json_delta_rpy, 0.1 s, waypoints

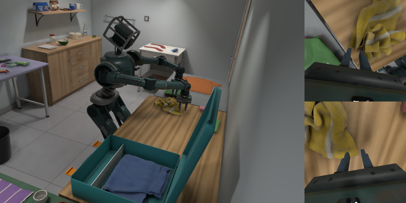R 567 68 833, 0 13 -99, 95 32 5, 34. L 443 257 865, -6 -21 -98, -63 -75 20, 25. Base. Camera 808 -1490 1646, -27 85 -45, 93 35 9

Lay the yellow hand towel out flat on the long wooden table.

{"right": {"position": {"x": 0.2, "y": -6.3, "z": -14.0}, "rotation": {"roll": -4.3, "pitch": 2.5, "yaw": 0.6}, "grip": 0.28}, "left": {"position": {"x": 3.8, "y": 1.4, "z": -14.0}, "rotation": {"roll": -6.4, "pitch": 9.6, "yaw": -0.3}}, "base": {"forward": -0.1, "left": 0.1, "turn_left": 0.0}}
